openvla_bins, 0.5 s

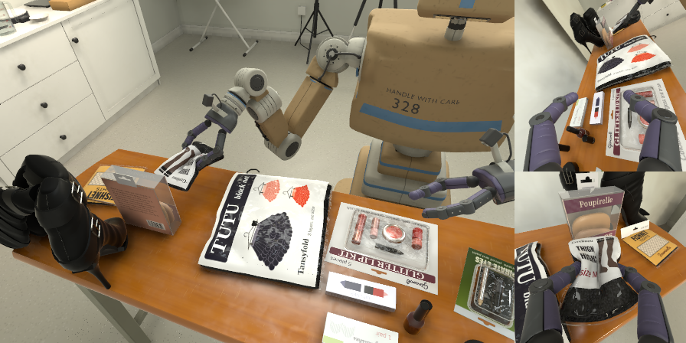R -158 -37 783, -60 80 -6, -68 -47 57, 45, tips 0 -35 146, 0 26 147. L 289 54 552, -90 33 28, 20 -26 95, 69, tips 0 43 146, 0 -42 146. Camera 595, -7 -73 -68

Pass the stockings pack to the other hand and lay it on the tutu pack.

201 136 89 114 105 126 83 128 128 128 128 128 128 118 131 120 70 137 156 145 128 128 128 128 128 128
